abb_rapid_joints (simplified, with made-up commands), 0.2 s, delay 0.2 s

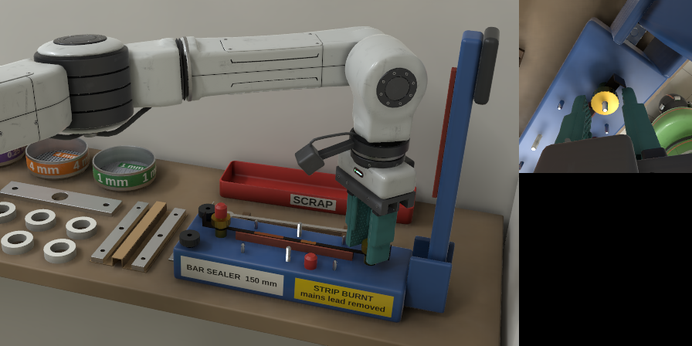R joints 20 84 83 54 -81 -92 -18, 733 -482 80, 0 0 -100, -83 -56 0, 34. Torso joints 296. Camera -92 -416 618, 88 8 -48, 10 -99 3
MoveAbsJ [19.6,83.7,83.5,54.3,-81.1,-91.7,-17.8], v10, fine, tool0;
g_MoveTo 33.5;
Set_torso [296.4];

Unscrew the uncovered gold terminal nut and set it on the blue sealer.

MoveAbsJ [19.3,84.4,84.8,53.4,-82.7,-90.5,36.5], v30, fine, tool0;
g_MoveTo 29.8;
